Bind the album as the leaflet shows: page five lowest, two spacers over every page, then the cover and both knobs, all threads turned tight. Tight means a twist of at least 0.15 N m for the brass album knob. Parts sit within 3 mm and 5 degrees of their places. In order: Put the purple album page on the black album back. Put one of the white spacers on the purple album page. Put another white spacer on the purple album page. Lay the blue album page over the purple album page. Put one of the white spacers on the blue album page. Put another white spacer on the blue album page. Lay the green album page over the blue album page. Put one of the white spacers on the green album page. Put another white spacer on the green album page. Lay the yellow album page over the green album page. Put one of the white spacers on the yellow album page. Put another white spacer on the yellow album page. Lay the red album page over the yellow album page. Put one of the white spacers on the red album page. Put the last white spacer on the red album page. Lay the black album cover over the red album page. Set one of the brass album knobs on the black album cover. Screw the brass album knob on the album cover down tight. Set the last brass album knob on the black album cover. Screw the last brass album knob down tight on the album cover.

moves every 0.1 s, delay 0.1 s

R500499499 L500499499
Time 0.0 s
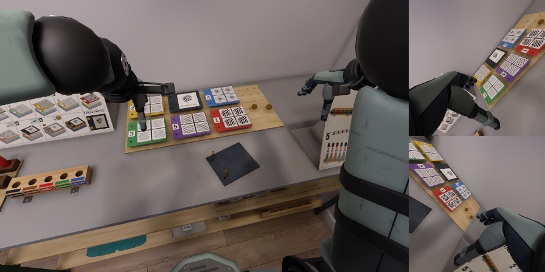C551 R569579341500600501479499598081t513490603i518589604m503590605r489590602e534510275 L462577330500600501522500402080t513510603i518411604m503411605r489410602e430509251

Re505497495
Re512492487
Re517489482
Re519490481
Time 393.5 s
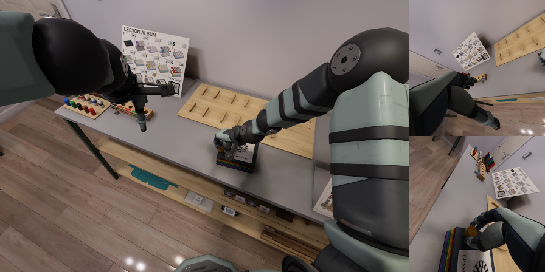C551 R516644351500600500437500578020t512523605i521556606m505555604r492535549e556535307 L462577329500600500522500402080t513510603i518411604m503411605r489410602e430509251

R500504499t501504499i499497499r500500501
R500504499t501503499r500500502
R500503499m499500500
R500502499t501505499r500500502
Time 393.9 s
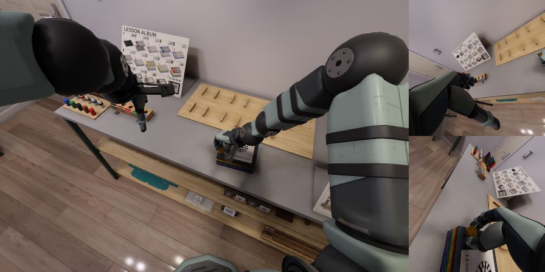C551 R516646351500600500437500578021t512522605i520556605m505555605r492535550e555537308 L462577329500600500522500402080t513510603i518411604m503411605r489410602e429509251

R500502499t501508498i499496499m500498499r500500501
R500502499t501511498i499494499m500496499r500500499
Rr500500498
hold
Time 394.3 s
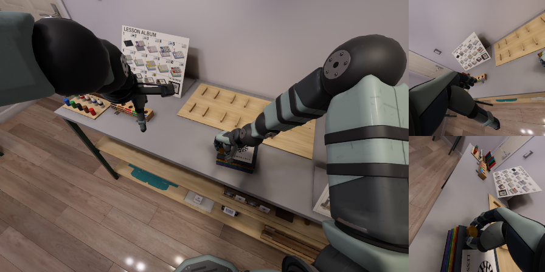C551 R516647351500600501437500578019t512523605i520555606m505554605r492535550e555537309 L462577329500600500522500402080t513510603i518411604m503411605r489410602e429509251

Rt502508498m500498499r500500498
Rt502506499i500496499m500499500r500501498
Rt502505499i500497499m501500500r500501500
R500500499500505500500t501508498i499495498m500499499r500500501
R500500498500515500500t501510498m500497499r499500500
R500500498500527500500t502512497i499493499m500496499e482498499
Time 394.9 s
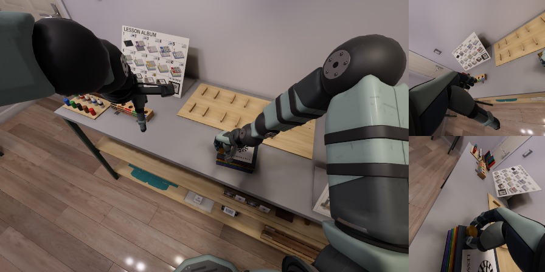C551 R516647351500600500442500582019t512523605i520556605m505555604r492536549e553537308 L462577329500600500522500402080t513510603i518411604m503411605r489410602e429509251

R500500498500538499500t503516495i499491498m500494498
R500500498500544499500r500501499
R500500498500546499500t503513496m500495498
R500500499500548499500t503510497i498493498m500496499
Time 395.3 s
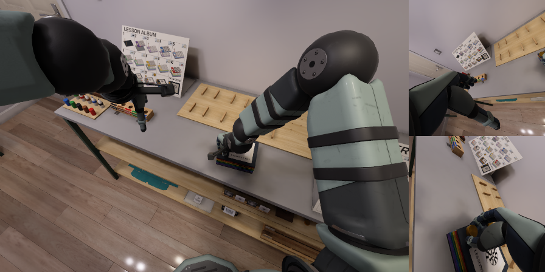C551 R516647351500600500497500600018t511525604i521556606m505554604r491536548e537536307 L462577329500600500522500402080t513510603i518411604m503411605r489410602e430509251

R500500499500551499500t504509498m500497499
R501500498501553499500
R501500498501553499500t504511497
R500500499500553499500
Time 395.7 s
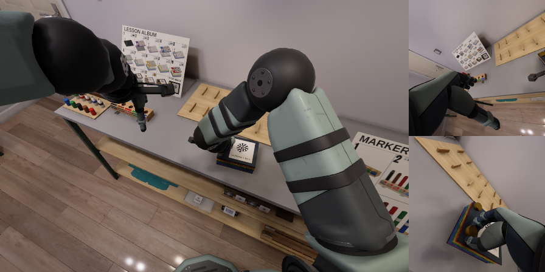C551 R517647351500600500568500574019t513523604i520555605m505553604r491537547e523544306 L462577329500600500522500402080t513510603i518411604m503411605r489410602e430509251

R501500499500552499500t502510497m500499499
R500500498500547499500t502512497i499493498m500498499
R500500498500530500500t502514496i499492498m500497499
R501500498500511500500t503516496i498491498m500496499
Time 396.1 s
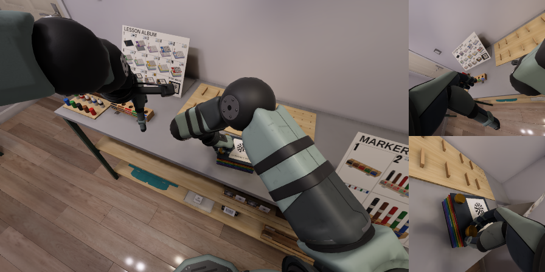C551 R516647350500600500600500509018t512524604i521555605m505554604r491537547e516556308 L462577329500600500522500402080t513510603i518411604m503411605r489410602e430509251

Rt503513497r500500499
Rt503514496i498491497
Rt503513496i499492497m500498499
Rt502510497i499493498m500499499
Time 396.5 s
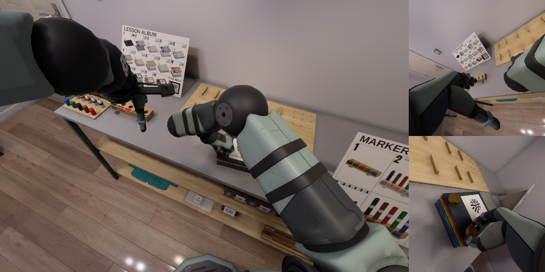C551 R516647350500600500600500505018t513524604i520555605m505553604r491537547e516557308 L462577329500600500522500402080t513510603i518411604m503411605r489410602e430509251

R501499499500498500500t501505499i499497500m500499500
R501499499500495500500t499500500i499500500m500499500
R502499499500483500500t500499500m500501500
R502499500500466501500i500501500
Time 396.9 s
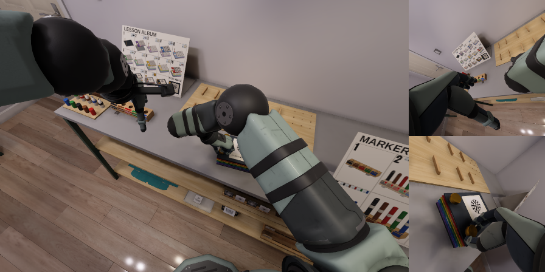C551 R516647350501600500599499512020t513522605i520557606m505553605r491537546e517554307 L462577329500600500522500402080t513510603i518411604m503411605r489410602e430509251

R502499500500455501500t500499500m500501500
R501499499500451501500i500501500m500501500
R501499500500451501500t500497500i500504500m500504500
R501499500500451501500
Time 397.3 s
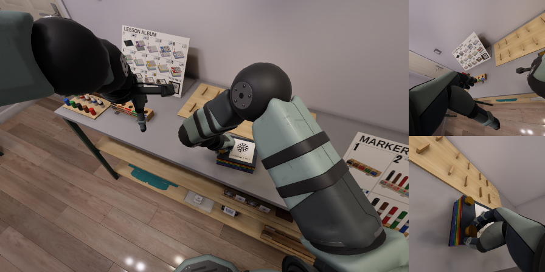C551 R516647350500600500569500572023t513521605i520558606m505555604r491537546e525542306 L462577329500600500522500402080t513510603i518411604m503411605r489410602e430509251

R500499500500451501500t500498500r500499501
R500499500500451501500r500498505
R500499501500452501500i500499500m500501501r500498505
R500499501500454501500m500501501r500498505
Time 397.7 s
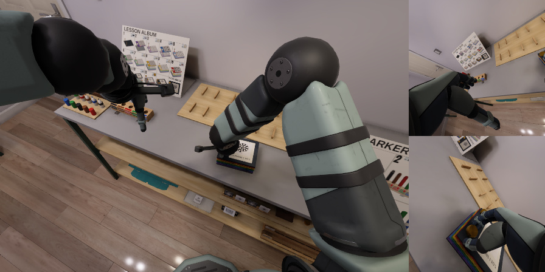C551 R516647351501600499501501600029t513518605i520561606m505558604r491535549e540535307 L462577329500600500522500402080t513510603i518411604m503411605r489410602e430509251

R499499500500454501500r500499504e549504506
R499499500500452501500m500501500r500500503
R499499500500451501500r500500502
R498499500500450501500
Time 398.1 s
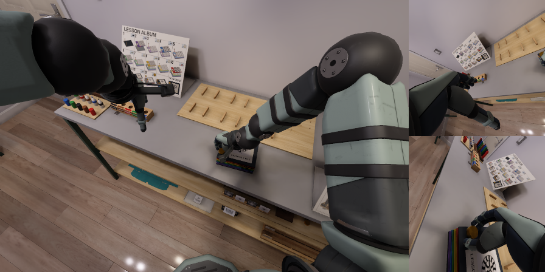C551 R516647351501600500429501570029t513518605i520560606m505560605r491534555e558538309 L462577329500600500522500402080t513510603i518411604m503411605r489410602e429509251

R498500500500450501500
R498500499500450501500
R499499499500458501500
R500499498500478500500
